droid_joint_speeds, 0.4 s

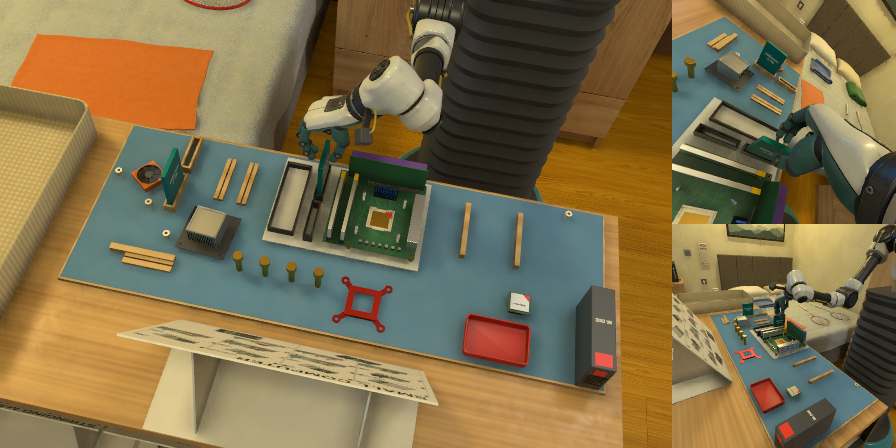R joints 30 2 74 -37 -104 86, 503 -352 115, 2 -1 -100, -11 -99 1, 23, tips 15 28 124, 24 66 125, 7 66 126, -10 41 63, -22 40 56. Torso joints 454. Base. Camera 1311 -213 1113, -55 -7 -83, -20 98 5

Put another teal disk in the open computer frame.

[0.05, 0.00, 0.10, -0.02, -0.12, -0.09, 0.76, 0.000, 0.000, 0.000, 0.000, 0.000, 0.000, 0.000, 0.000, 0.000, 0.000, -0.002, 0.003, -0.001, 0.000, 0.004, 0.000, 0.000, 0.000, 0.000]
